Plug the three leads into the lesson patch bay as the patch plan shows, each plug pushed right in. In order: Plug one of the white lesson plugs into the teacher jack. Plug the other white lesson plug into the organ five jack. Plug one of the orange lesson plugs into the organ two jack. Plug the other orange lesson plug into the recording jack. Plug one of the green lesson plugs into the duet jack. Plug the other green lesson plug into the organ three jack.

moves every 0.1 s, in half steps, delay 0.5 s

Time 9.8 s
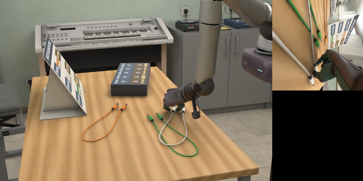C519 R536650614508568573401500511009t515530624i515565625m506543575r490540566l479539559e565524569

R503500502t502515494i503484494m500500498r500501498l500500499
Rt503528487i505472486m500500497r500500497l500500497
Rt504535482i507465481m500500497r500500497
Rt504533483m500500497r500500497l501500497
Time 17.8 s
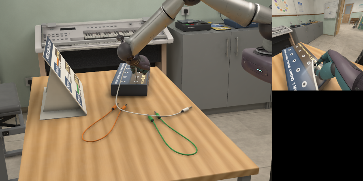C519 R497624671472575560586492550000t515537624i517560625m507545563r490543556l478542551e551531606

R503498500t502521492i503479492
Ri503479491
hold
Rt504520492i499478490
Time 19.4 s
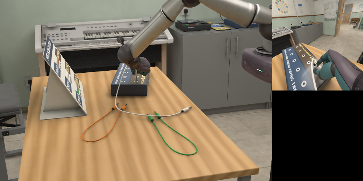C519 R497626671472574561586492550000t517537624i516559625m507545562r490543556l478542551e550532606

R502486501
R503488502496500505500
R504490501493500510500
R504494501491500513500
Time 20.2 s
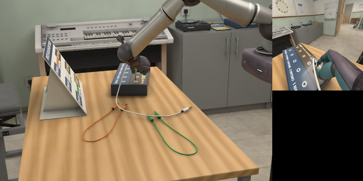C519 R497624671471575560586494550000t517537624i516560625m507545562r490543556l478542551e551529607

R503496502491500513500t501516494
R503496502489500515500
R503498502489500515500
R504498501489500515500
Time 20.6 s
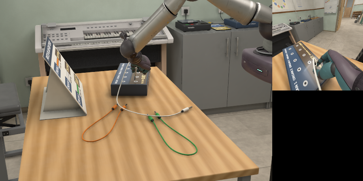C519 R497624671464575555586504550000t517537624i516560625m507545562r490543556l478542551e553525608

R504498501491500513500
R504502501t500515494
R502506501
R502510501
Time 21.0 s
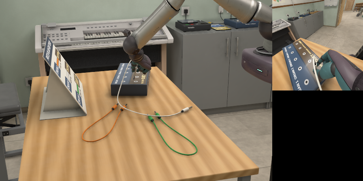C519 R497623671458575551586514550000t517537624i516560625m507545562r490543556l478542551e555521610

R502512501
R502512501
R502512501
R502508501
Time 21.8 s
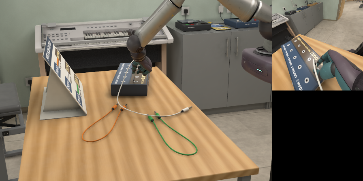C519 R497626671453575548585522549000t516537624i516560625m507545562r490543556l478542551e556520612

hold
hold
Rt501519493i503480492
R502496501t501515495i503484494
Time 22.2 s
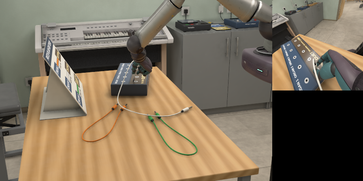C519 R497626671453575548584522549000t516537624i516559625m507545562r490543556l478542551e556520612

R502492501
R500490500501500498500
R501490498503500492500
R500494497505500489500
R500496497508500486500
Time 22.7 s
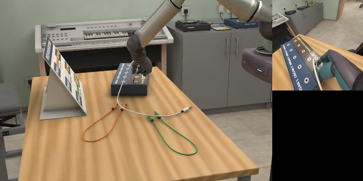C519 R497626671453575547584522549000t516537624i516560625m507545562r490543556l478542551e556520612

R500498497508500486500
R501498498508502486500
R501498498508502486500
R501498498508500486500
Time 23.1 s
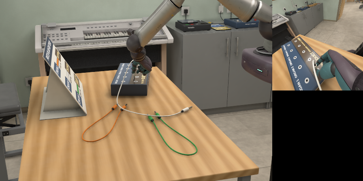C519 R497625671455575548585519549000t515537624i517559625m507545562r490543556l478542551e556520611

R500498497508500486500
R500498497508500486500
R501502498
R500506500504500495500
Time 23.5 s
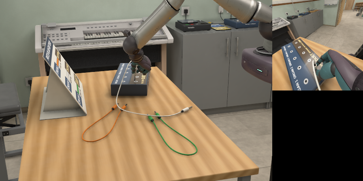C519 R497624671462577552586510549000t515537624i517559625m507545562r490543556l478542551e554524610

R502510501t503516494
R502512501
R502512501
R502512501
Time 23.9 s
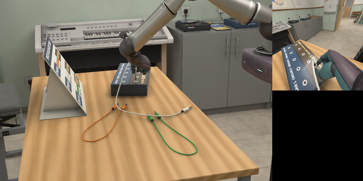C519 R497624671469577555587500549000t515537624i517559625m507545562r490543556l478542551e552527609

R502510501
hold
hold
hold
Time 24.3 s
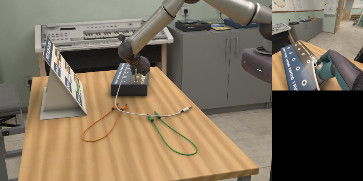C519 R497626671470577556587498550000t515537624i517560625m507545562r490543556l478542551e551529609

hold
R503502500
R503508500
R503514500
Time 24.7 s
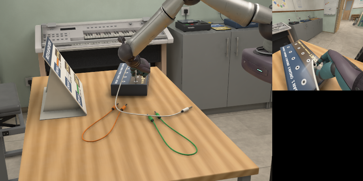C519 R497628671470577556587498549000t515537624i517560625m507545562r490543556l478542551e551530610

R502520501
R502522501t502519493i502480492
R502524501t503523491i503477490
R500524500t503526488i505474488
R500530500t503529486i506471486
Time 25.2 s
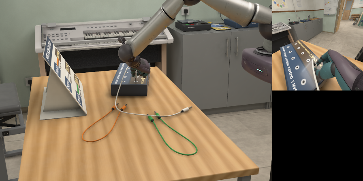C519 R497629671470577556587498549000t516537624i517560625m507545562r490543556l478542551e551531609

R499532502t502531484i505468483
R499530502t503532483i507467482
R500522500
Rt502532483
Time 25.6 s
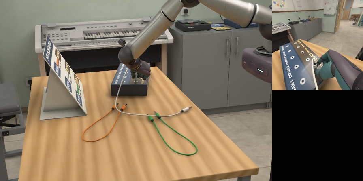C519 R497631671470577557587498549000t517538624i517559625m507545562r490543556l478542551e550533610

hold
hold
R499512504t500517493i503482493
R499508504t500499500i500499500
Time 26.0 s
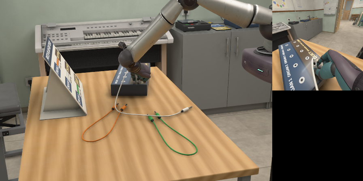C519 R497634671470576557587498549000t519539623i516559625m507545562r490543556l478542551e549535610

R499504504t500498500i500502500
R499500504t500496500i500503500
R500496503t499490500i500507500m500500502r500499502l500499501
R502494501t497489501i499508500m500497504r500497503l500500503
R511486488t497493501m500499507r500499505l500499503e505486484
R518476471i500501500m500500506r500499503l501498506
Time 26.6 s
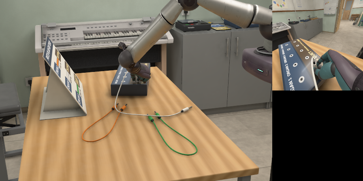C519 R497634670470577557587498549001t519537624i515561625m507545562r490543556l478542551e549535610

R525452459500498500500t498500500i500498500m500500503r500500502
R530428452501496496500t499500500m500500502r500500502l500500503
R537402445498488486500m500500502r500500502l500500502
R546388437497480473500r500500502
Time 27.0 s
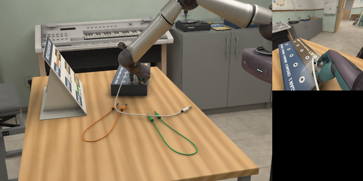C519 R497634670470577556587498549014t517527624i515569625m507543567r490541559l478541554e549534610

R551400433494468461500m500500502r500500502
R554422433491460451500m499500502r500500502
R553456437490456446500m499500502r500500502
R552478442491456444500m500501502
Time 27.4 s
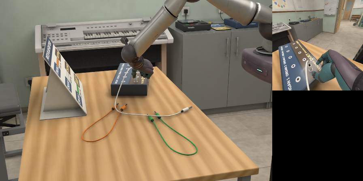C519 R501623662470578555585496552014t515526624i515568625m507543571r490541562l478540558e554523604

R550500445491456444500r500499501e523478482
R549510446490456446500e517484483
R548518448490456446500
R548522448490456446500
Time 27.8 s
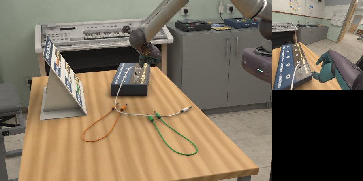C519 R511609650481587546569479570014t515526624i515568625m506543573r490541565l478539559e565508601

R548528451490454446500
R546530450490454446500
R546532450490454446500
R546532450492454447500
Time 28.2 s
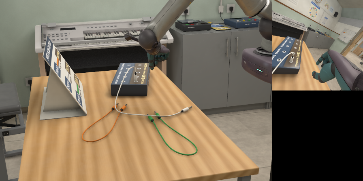C519 R520610640499593538538465586014t515526624i515568625m507544574r490540566l478539559e568504598

R547534452492454447500
R547536452492452447500
R547540452492452447500
R548544451493452448500
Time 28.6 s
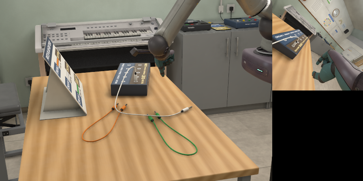C519 R528615631520592535501464593014t515526624i515568625m507544574r490540566l478539559e569504597

R546546454494454451500
R542546456494458454500
R537550463495462459500
R532554469495468466500
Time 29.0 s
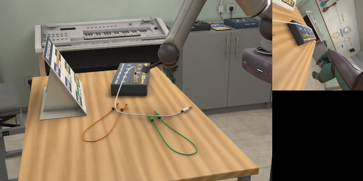C519 R537621623538584539464474590014t515526624i515568625m507544574r490540566l478539559e568505595

R522558479496478478500
R514556491497488488500e476542478
R507548497
R503538500498498499500
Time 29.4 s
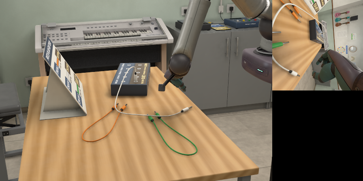C519 R544629615549573548437491577014t515526624i515568625m507544574r490540566l478539559e565510592

R502524501
R502516501
hold
hold
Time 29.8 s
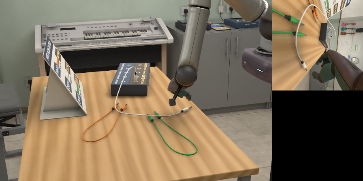C519 R547638612551568552429500570014t515526624i515568625m507544574r490540566l478539559e561517588

hold
R500512503500502500500i500499500
R500526503500504500500t500505499i501495499m500500499
R500538503t500503500i500497500m499500500
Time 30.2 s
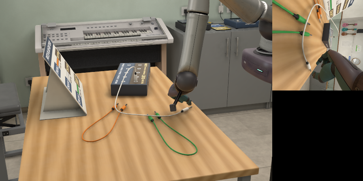C519 R547642612551568552429500570014t515526624i515568625m507544574r490540566l478539559e559520587

R500538503t500506499i500495499m500500499l501500500
R500530503t500499500i500501500m500500501
R500520503t500505499i501495499m500500499r500500499
R502510501t500498501i500501501m500500501r500501500
hold
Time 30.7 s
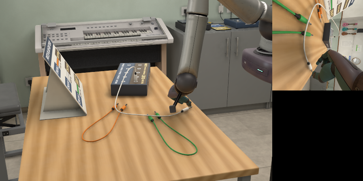C519 R547645612552568551430500571011t515529624i516565625m507544574r490540566l478539559e558523587

Rt500496501i499503501r500500501
hold
Ri499504500
Rt501505500i500497500
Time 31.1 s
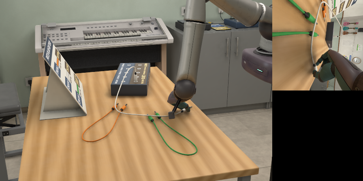C519 R547650613552568551430500572006t515532624i516562625m506544574r490540566l479539559e556527586

hold
Rt501506500
Rt501505500i501494500
Rt501505500
Rt501501500
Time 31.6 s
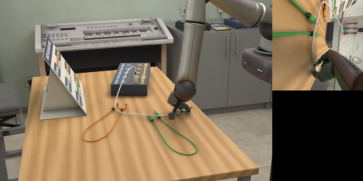C519 R547650612552568551430500572009t514530625i515563625m506544575r490540566l479539559e556527586

Rt502514495i503485495m500500498r500500498l500500499
Rt503527488i505473487m500500497r500500497l500500497
Rt505535482i508464480m500500497r500500497
R504500501i507464480m500500497r500500497l500500498
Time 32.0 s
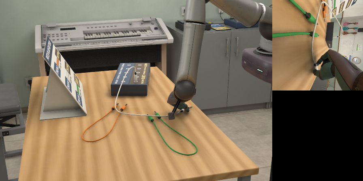C519 R547650612552568551430500571002t515535625i515561626m506544575r490540566l479539559e556527586

R504494501i507464480m500500497r500500497l501500498
R503478502m500500497r500500497l501501498
R500460507500502500500t504530485i506466482m500500497r500500497l500501498
R487442528500510507500t503522490i505473488m500500497r500500497l500500498
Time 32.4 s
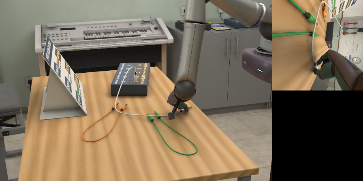C519 R547650613552568551430499572000t515538624i516560626m506544572r490540564l479540557e556527586

R474434553499520514500t502514495i503481493m500500497l500500498
R458434588497530525500m500500497r500501498l500501498
R447442615497538532500t502516494i503482493m500500497l500501498
R441450633497542538500
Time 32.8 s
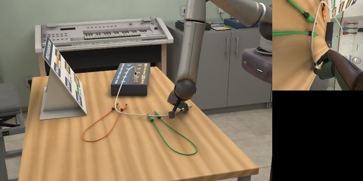C519 R547647613552568551430500572000t515538624i516560626m507544568r490540560l479540554e557524587

R436458639497544542500t503517494m500501498r499501499l500501499
R437464642497542545500e511478567
R437466642496540546500e511484563
R440468641496538546500r500502499
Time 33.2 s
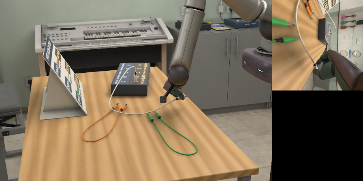C519 R541636625551575542442493581000t514537624i517559626m507544564r491541557l479541552e560515597

R442468641498534548500t503521492i503479491
R444468642498532548500t504524490i504476489
R445470641499530549500t504521492i504480492
R445468641498528550500t504524490i504477490
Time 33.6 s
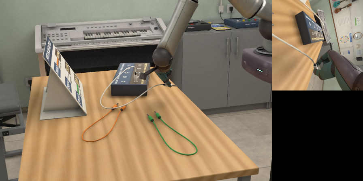C519 R529630648539588529468483593001t515536624i516559626m507545563r490541556l478542551e562510609

R446470639498526550500t504528488i504473487
R448468640498524550500t505531486i503470485e505512558
R449470638498522550500t508533484i504467482e503516557
R451468640497520552500t510535482i506466481e502520558
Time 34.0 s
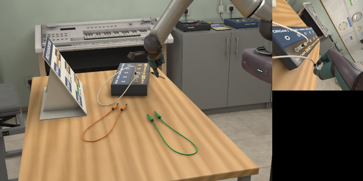C519 R518625672518596521493480598001t515536624i517559626m507545563r490543556l478542551e564510620

R451470640497518552500
R452470641497516555500
R454474639499514556500
R458478633498512553500
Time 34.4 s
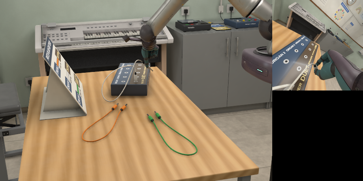C519 R507620696492598519514482597000t512537624i516558625m507545562r490543556l478542551e565511631

R461484622498508550500
R467496607499506546500
R473510589498504540500
R482530559499504529500e484560525
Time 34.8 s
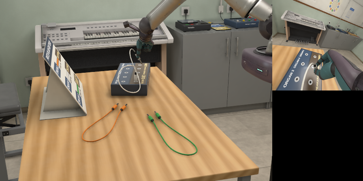C519 R497615721464591519528491595000t513537624i516558625m507545562r490543556l478542551e566516643

R491542533500502517500e479554512
R495542511e477544498
R499534502t510529487i505473487
R501524498t509521492i503480492m500500499r500501499l500500499
